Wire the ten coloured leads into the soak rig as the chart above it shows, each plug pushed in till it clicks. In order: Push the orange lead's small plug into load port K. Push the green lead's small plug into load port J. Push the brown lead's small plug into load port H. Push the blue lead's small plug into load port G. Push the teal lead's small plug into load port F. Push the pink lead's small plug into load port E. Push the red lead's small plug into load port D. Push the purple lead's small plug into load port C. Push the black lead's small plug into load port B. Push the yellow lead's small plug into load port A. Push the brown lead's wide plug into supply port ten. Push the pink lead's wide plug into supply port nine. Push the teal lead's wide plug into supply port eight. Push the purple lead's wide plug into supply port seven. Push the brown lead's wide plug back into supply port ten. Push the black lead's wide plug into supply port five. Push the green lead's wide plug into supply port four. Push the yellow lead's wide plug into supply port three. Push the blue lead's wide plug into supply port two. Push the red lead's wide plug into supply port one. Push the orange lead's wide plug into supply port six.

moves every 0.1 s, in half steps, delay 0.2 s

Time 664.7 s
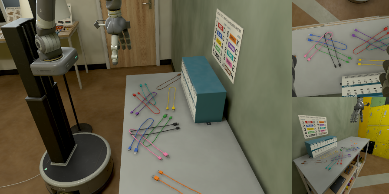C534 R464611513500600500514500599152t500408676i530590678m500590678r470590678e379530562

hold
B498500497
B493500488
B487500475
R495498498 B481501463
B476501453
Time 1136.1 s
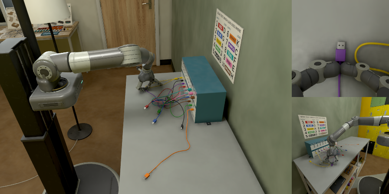C534 R488722605489597519580497560000t500489659i530624658m500509662r470624657e477612505

R500506500t500496500i500503497r500499501
Ri500503497
Ri500505496
Ri500503497
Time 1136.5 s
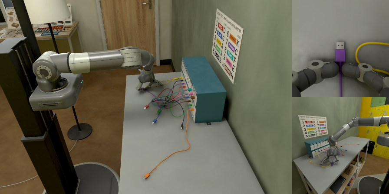C534 R488723605487597522580497560005t500485658i530621660m500513660r470626655e477614503

Rt500500501i500505496m500499500r500497503
Rt500505501m500495500r500498502
hold
Rm500495500
Rt500504500m500495500
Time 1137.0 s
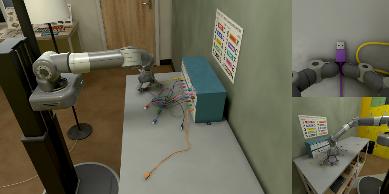C534 R488723605487597522580497560001t500486658i530622659m500511660r470626656e477614503

R502500500t500504500m500495500
R502494500t500503498i500501499m500494496r500498502
R500484500t500509494i500498502m500484490r500495505
R500476500t500515489i500494505m500476482r500492507
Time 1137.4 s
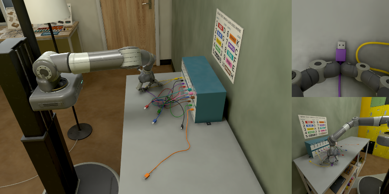C534 R488723605487597522580497560000t500489659i530623659m500509662r470626656e477614503

R500480500t500512492i500491507m500480487r500492507
R500492500t500509494i500490508m500485491r500492506
Rt500508495i500493505m500486492r500492506
Rr500492506
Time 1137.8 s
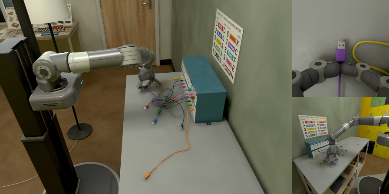C534 R488719605487597522580498560000t500489659i530613667m500509661r470618663e477611502

Rr500492505
Ri500498501
hold
R500496498500502502500i500497502r500494504
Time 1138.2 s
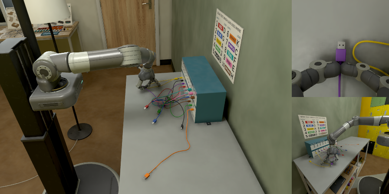C534 R489719605487597522580498560000t500489659i530608670m500509662r470609670e477611502

R499476496500510502500i500496502r500492504
R503454495502522502500
R506442490504530501500t500509494i500498501m500485490r500497502
R507442486505534503500i500497501r500495502
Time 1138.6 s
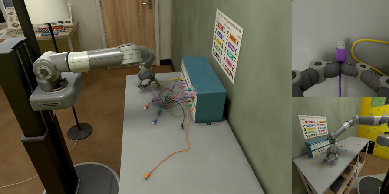C534 R489715605487596523584498555000t500489659i530604673m500509662r470602673e477609501

R511446483505536503500t500510493m500483489r500496502
R512450481504536501500t500512492i500497502m500481487r500498501
R512454481504536501500t500513491i500496502m500478485r500498501
R512456479504538501500t500514490m500476483
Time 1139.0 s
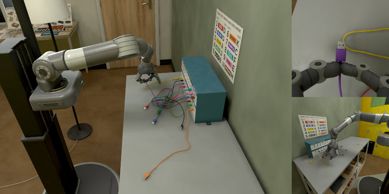C534 R491703602493595529595497531000t500489659i530600674m500509662r470597676e475597495

R512460479504536501500t500516489i500499500m500474481r500499500
R513460477504536501500i500499500r500499500
R515462476506536501500i500498500
R515462476506536499500i500497501
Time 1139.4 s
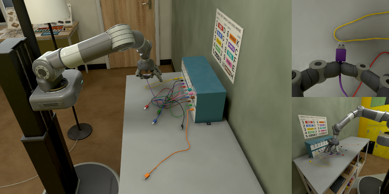C534 R494693597502594533600497502000t500489659i530597675m500509662r470595676e471584490

R513464477504536499500
R515466476504536499500
R515468476505536497500
R517468476505536497500
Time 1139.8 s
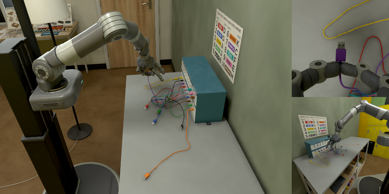C534 R497685592512593535596497474000t500489659i530594676m500509662r470595676e465571487

R515468476503536497500
R515472474503536497500
R517472474503536495500
R517472474503536495500
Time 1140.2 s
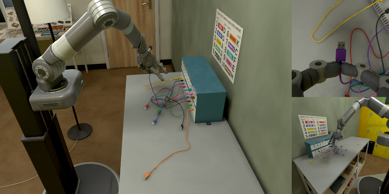C534 R501678586524591533585497447000t500489659i530594676m500509662r470595676e456557489

R517474474505536493500
R519478473505536493500
R521478473503536493500
R520480471503536493500
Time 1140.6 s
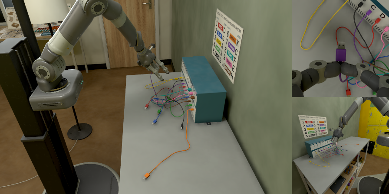C534 R506672580537589528567496426000t500489659i530594676m500509662r470595676e446546496

R520482469503536493500
R522484469502536491500
R525486466500536492500
R526490462500536492500
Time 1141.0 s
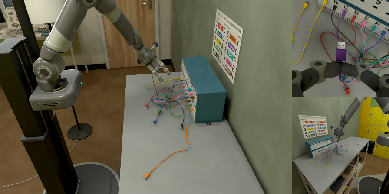C534 R510668574546586520546496412000t500489659i530594676m500509662r470595676e437539503

R531496454500536490500
R536506449499536488500
R547522441499532486500e524520509
R557538434499526484500e542532503
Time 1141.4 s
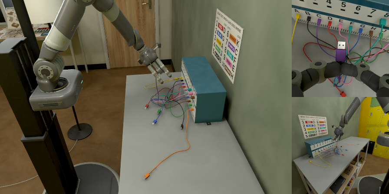C534 R517666564557582505516494402000t500489659i530594676m500509662r470595676e434538507

R566546447499522486500
R569550471498516490500
R565550490498510492500
R557544498499506494500
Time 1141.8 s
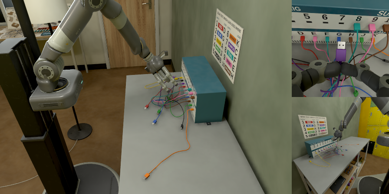C534 R531674551565576493497494400000t500489659i530594676m500509662r470595676e443544509

R546536502
R533530503500502498500
R517518502
R504504501t500515490m500476483r500499500
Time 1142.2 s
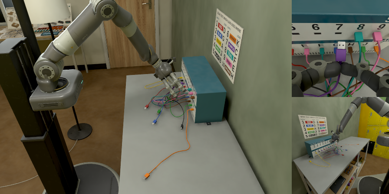C534 R543684551566574489492493401000t500489659i530594676m500509662r470595676e453555512

Rt500513491i500499500m500478485
Rt500510493i500497501m500483489r500497501
Rt500508494i500498501m500486491r500498501
R502502500t500507496m500489493r500499501
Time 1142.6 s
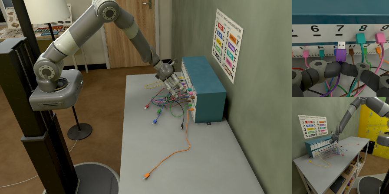C534 R544685551567574489492493401000t500489659i530593676m500509662r470594676e455557513

R508506498t500505497i500501500m500491495r500501500
R512510497t500504497i500502499m500492495r500502499
R516510497i500505498m500493496r500504498
R514510497t500503498i500508496m500494497r500508496
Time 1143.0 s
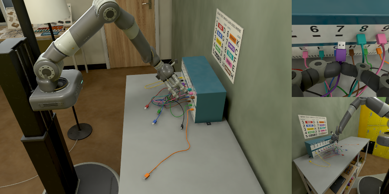C534 R545686551567574489492493401000t500489659i530593677m500509662r470593677e456558513

R512510497i500510495r500510495
R512508497i500510495r500510495
R510506498i500508496r500508495
R506504499i500506497r500506496
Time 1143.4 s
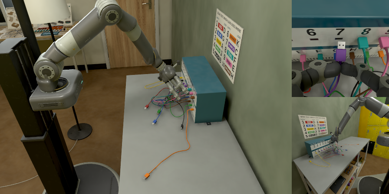C534 R548688550567574489492493401000t500489659i530602673m500509662r470601673e458561513

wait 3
Ri500501499r500502499
hold
R503502503
R505504505
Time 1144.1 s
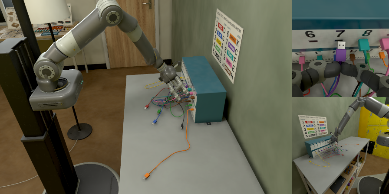C534 R549689550567574489492493401000t500489659i530610669m500509662r470609668e458562513

R505506503e507510494
R505508503
R504508501
R503504503
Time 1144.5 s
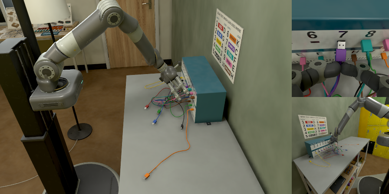C534 R550690551567574489492493401000t500489659i530610668m500509662r470610668e459563513

R504502501
R504498499
R504496499
R504496499501498496500
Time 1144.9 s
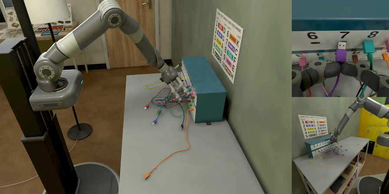C534 R551691551567574489492493401000t500489659i530610668m500509662r470610668e460564513

R502494498501496485500
R501490494501494477500
R501490494501492475500
R503490493501492477500
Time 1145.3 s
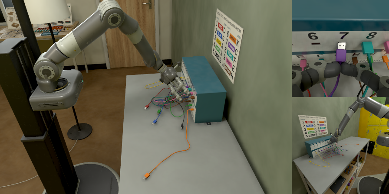C534 R551690551572569491493494400000t500489659i530610668m500509662r470610668e460564513

R505490495501492477500
R507488496503492475500
R509484496503494475500
R509486496502494479500
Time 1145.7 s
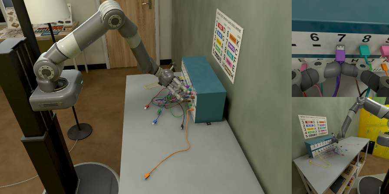C534 R551688551583556496498496400000t500489659i530610668m500509662r470610668e461565512

R507492496499496488500
hold
hold
R508500498
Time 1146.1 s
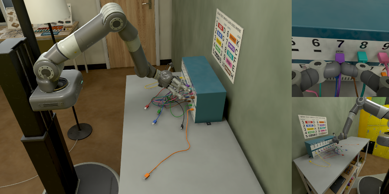C534 R551685550589546499501497400000t500489659i530610668m500509661r470610668e463568510

R510500500
R512500499
R516500499
R518498498
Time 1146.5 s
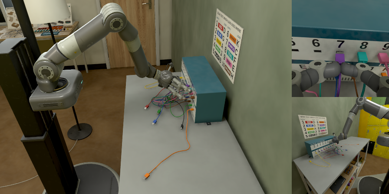C534 R552685550589546499501497400000t500489659i530610668m500509661r470610668e463568510

R520498498
R522500497
R522500497
R524500497
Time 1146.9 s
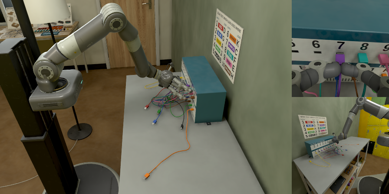C534 R552685551589546499501497400000t500489658i530610668m500509660r470610668e463568510

R526500496
hold
hold
R518502496
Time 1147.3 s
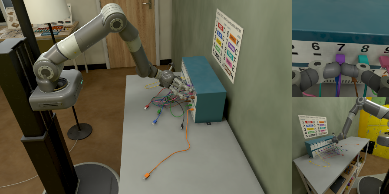C534 R553685551589546499501497400000t500488658i530610668m500509660r470610668e463568510

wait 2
R514502497
R510502498m500494498
R503500497t500501500i500504497m500498499r500504498
R500500498t500496500i500510493m500503500r500510493
R498500498t500493500i500513490m500507500r500512491
